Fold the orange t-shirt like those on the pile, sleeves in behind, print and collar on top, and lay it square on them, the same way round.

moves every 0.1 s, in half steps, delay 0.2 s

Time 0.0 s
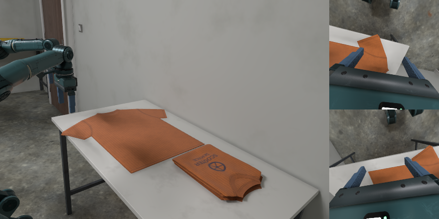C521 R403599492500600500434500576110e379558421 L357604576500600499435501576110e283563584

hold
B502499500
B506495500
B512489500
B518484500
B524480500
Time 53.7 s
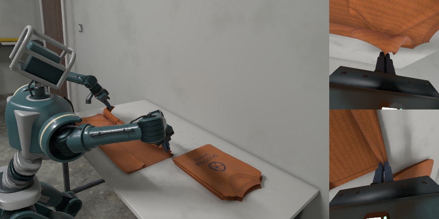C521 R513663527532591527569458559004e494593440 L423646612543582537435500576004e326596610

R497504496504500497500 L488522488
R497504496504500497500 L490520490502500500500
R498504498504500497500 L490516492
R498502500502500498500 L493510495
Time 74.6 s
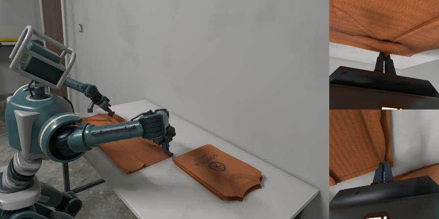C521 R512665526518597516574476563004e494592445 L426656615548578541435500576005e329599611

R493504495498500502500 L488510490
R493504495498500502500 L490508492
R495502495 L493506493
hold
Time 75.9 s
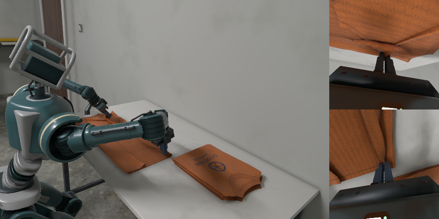C521 R510666524516598513575480563005e494592445 L423659612547579540435500576005e327601611

R500500500492500510516 L500500500498500502519
R500500500492500512500
R498500500492500512514 L500500500498500500514
R500500500492500510500 L498500500498500502500
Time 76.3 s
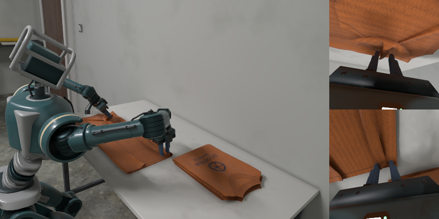C521 R510667524508600506576490564035e494593449 L423659612546580539435500576034e327601611

R500502500492500510500 L498500500498500502500
L500500500
R500500500498500500500
hold
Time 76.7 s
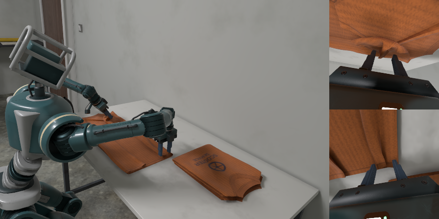C521 R510667524500600501576500565046e494594452 L423659612545581538435500576046e327600611

hold
L505496503498500502500
L507494507495500507500e514482499
R500500502498500502500 L510492510494500509500
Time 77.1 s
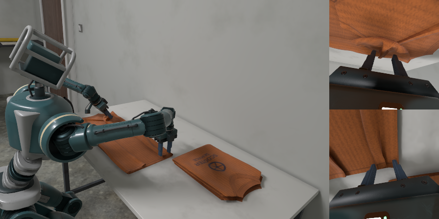C521 R510667524500600500576500565046e494594453 L423659612545581538435500576046e327600611

L512492510493500507500
R498502500 L512496512492500510500
L512496512492500510500
L514498511492500510500
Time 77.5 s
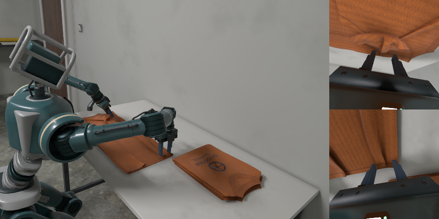C521 R510667524499600499576501565046e494594453 L425657614539586534435500576046e332596611

R498500502498500502500 L514500511492500512500
R498502502 L515502513490500514500
L519504515489500514497
L521508514487500517500
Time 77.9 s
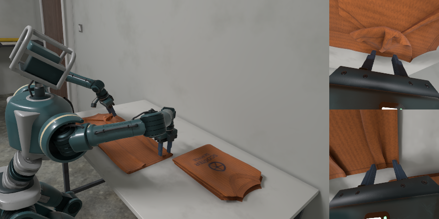C521 R510667524498600499576502565046e494594454 L428657617532591527435500576046e339595612

R500502500498500502500 L521514512487500517500
L516518509487500517500
L509520504487500517500
R498502498498500502500 L500522500487500515500
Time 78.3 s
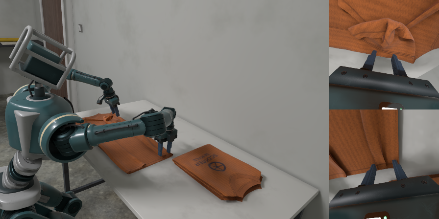C521 R510668524497600498576504565046e494595455 L433659619520596517435500576043e349595612

R495502495 L493522495489498514497
R493502493496500503500 L488518490490498514500
R493500493 L483514487490500512500e510498498
R491502494498500502500 L481510485492500510500
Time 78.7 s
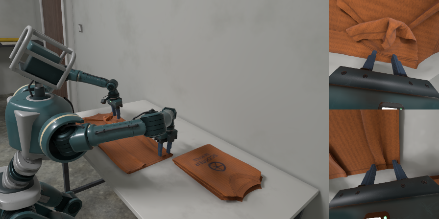C521 R509668524496600497576505565046e495595455 L433663619510599508435500576040e353596612

R490502492 L479504484494500509500
R490500490498500502500 L473504479494500509500
R488500490 L471504477492500510500
R488500490 L471502477492500510500
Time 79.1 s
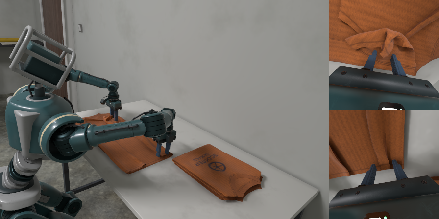C521 R507668522494600495576507565046e495595453 L428666615501600501435500576040e354596612

R488500490 L471502477493500507500
R488500490 L471502477493500507500
R488500492498500502500e499494494 L473500479493500507500
R490500492e499494494 L475500478495500507500
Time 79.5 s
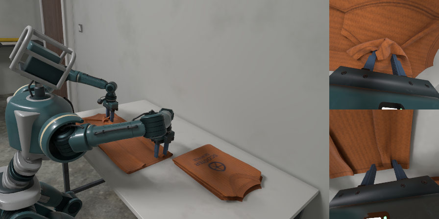C521 R505668520494600495576508565046e495595451 L422666610495600496435500576040e352596612

R490500492e499494494 L476502480497500505500
R490502490 L476502480495500505500
R490500492 L476500482495500505500
R490500492498500500500 L479500484497500505500
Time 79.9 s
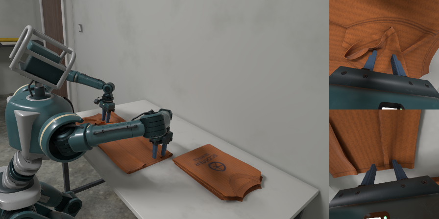C521 R502668518493600494576509565046e494593450 L417667606491599492435500576040e349596612

R490500492 L480500483497500505500
R491500494 L483500485497500505500
R493500493500500502500 L483500485497500505500
R495500493 L483500487496500503500
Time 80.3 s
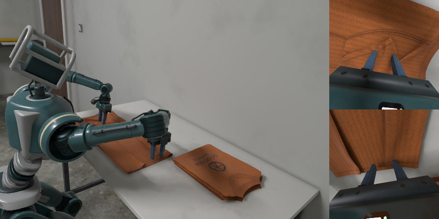C521 R500668516493600493576510564046e494593448 L411667601487598489435500576040e345597613

R495500495 L486500489496500503500e496496499
R496500499
hold
R500500500 L500500500
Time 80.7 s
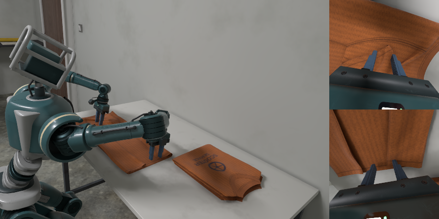C521 R499668514492599494576510564046e494593446 L408667599485598487435500576040e344597613

hold
R500498500 L500498498
R500492500500496500500 L500490498
R502484502502492500500 L499480496502500498500
R503478504502490498500 L498472492504500497500
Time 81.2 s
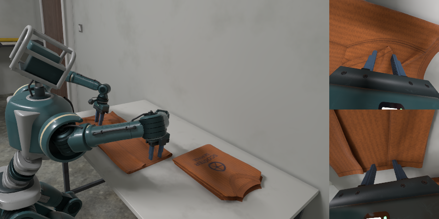C521 R499668514492599493575510565046e494593446 L408666598484598487435500576040e344596612

R503476504502490498500 L500470490504500497503
R503476506504488497500 L502470487503500495500
R503476507504488497500 L503470483503500495500
R504478509504486497500 L504474479503500495500
